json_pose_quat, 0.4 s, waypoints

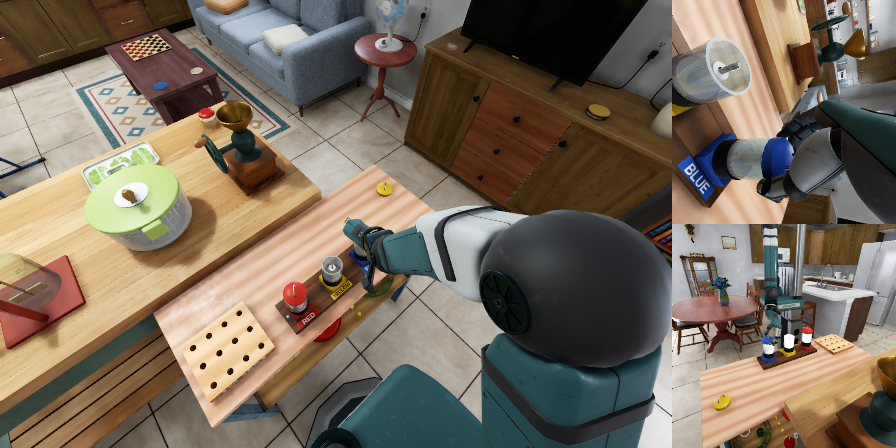R 296 476 133, 48 8 -87, -12 99 2, 54, tips 16 12 125, 24 82 126, 6 81 126. Base. Head 50 57. Camera -15 227 805, 35 42 -84, 77 -64 0
{"arm": {"position": [0.296, 0.476, 0.133], "rotation": [0.249, -0.056, 0.966, 0.025], "gripper": 0.054, "thumb": [0.016, 0.012, 0.125], "index": [0.024, 0.082, 0.126], "middle": [0.006, 0.081, 0.126]}, "base": [0.000, 0.000, 0.000], "head": [0.872, 0.995]}

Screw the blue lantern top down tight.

{"arm": {"position": [0.298, 0.477, 0.134], "rotation": [0.133, 0.074, 0.988, 0.004], "gripper": 0.033, "thumb": [0.018, 0.044, 0.118], "index": [0.022, 0.066, 0.124], "middle": [0.006, 0.065, 0.121]}}
